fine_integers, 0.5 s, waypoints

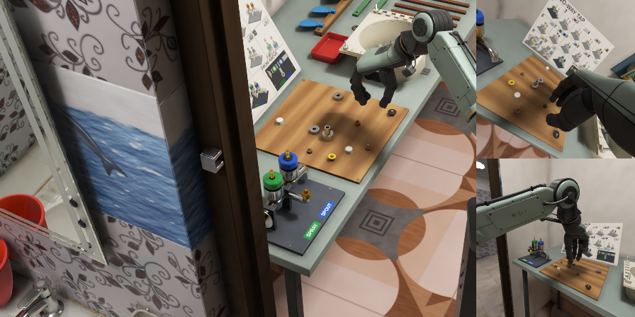R 422 305 103, 0 1 -100, 38 92 0, 28, tips 20 33 149, 31 79 150, 8 80 149, -13 48 79. Camera -1084 283 1347, 71 18 -68, 15 -98 -10
42203,30511,10300,-6141,-30756,-88,2767,1964,3277,14864,3088,7934,14986,805,7973,14947,-1343,4842,7935

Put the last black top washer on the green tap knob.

48092,26023,5253,-6022,-30865,-48,2812,1973,3285,14866,3089,7967,15046,807,7966,14950,-1344,4831,7882
